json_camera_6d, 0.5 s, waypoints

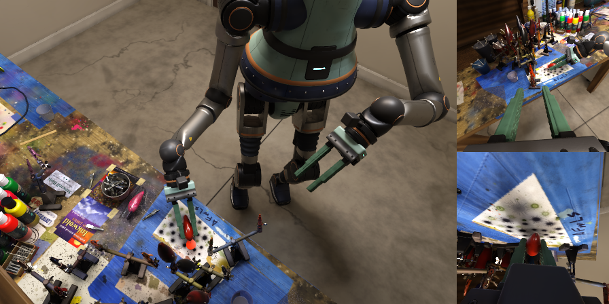R -109 222 833, 19 98 8, 96 -20 20, 23. L 180 64 699, -72 67 19, -49 -68 54, 34. Camera 842, 5 -56 -82
{"right": {"position": [-0.109, 0.222, 0.833], "rotation": [-0.210, -0.042, 0.977, 0.960, -0.199, 0.198], "gripper": 0.023}, "left": {"position": [0.180, 0.064, 0.699], "rotation": [-0.490, -0.299, -0.819, -0.490, -0.682, 0.543], "gripper": 0.034}}

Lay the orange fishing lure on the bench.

{"right": {"position": [-0.110, 0.228, 0.841], "rotation": [-0.210, -0.042, 0.977, 0.960, -0.199, 0.198], "gripper": 0.013}, "left": {"position": [0.180, 0.065, 0.699], "rotation": [-0.488, -0.292, -0.822, -0.498, -0.681, 0.537], "gripper": 0.034}}
